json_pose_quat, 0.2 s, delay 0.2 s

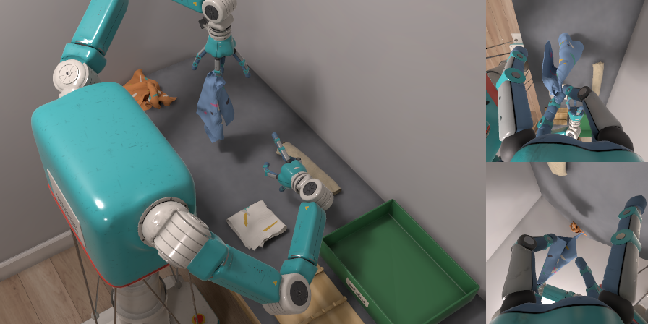R 471 -44 143, 9 94 -34, -100 10 0, 44, tips 0 -29 123, 93 0 111, 0 29 123, -93 0 111. L 415 167 360, 1 -1 -100, 71 71 0, 0, tips 0 0 122, 75 0 122, 0 -12 122, -76 0 122. Base. Camera -270 -937 1484, 37 53 -76, 83 -55 2
{"right": {"position": [0.471, -0.044, 0.143], "rotation": [0.424, -0.549, 0.608, 0.386], "gripper": 0.044, "thumb": [0.000, -0.029, 0.123], "index": [0.093, 0.000, 0.111], "middle": [0.000, 0.029, 0.123], "ring": [-0.093, 0.000, 0.111]}, "left": {"position": [0.415, 0.167, 0.360], "rotation": [0.004, 0.384, 0.923, -0.001], "gripper": 0.000, "thumb": [0.000, 0.000, 0.122], "index": [0.075, 0.000, 0.122], "middle": [0.000, -0.012, 0.122], "ring": [-0.076, 0.000, 0.122]}, "base": [0.000, 0.000, 0.000]}

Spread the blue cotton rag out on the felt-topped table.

{"right": {"index": [0.096, 0.000, 0.108], "ring": [-0.096, 0.000, 0.108]}, "left": {"position": [0.415, 0.167, 0.361], "thumb": [0.000, -0.015, 0.111], "middle": [0.000, 0.011, 0.107], "ring": [-0.075, 0.000, 0.122]}}
